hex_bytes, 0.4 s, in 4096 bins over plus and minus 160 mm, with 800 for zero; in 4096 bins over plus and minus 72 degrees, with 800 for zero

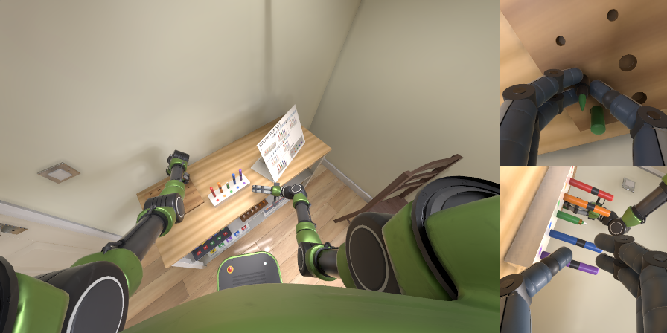R 28 849 399, -99 0 12, -5 -90 -43, 22, tips 0 -20 145, 12 19 147, -12 19 147. L -406 908 478, 7 100 1, -99 7 -11, 6, tips 0 14 145, 12 -10 147, -12 -9 147. Base. Camera 939, 0 84 54, 100 0 0

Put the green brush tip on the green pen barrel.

8117E986A7DD7D0876D3A8008008008008008008008008007FC7F9764800800800FFF8007B17DE80083B7EC8008427F0800800800
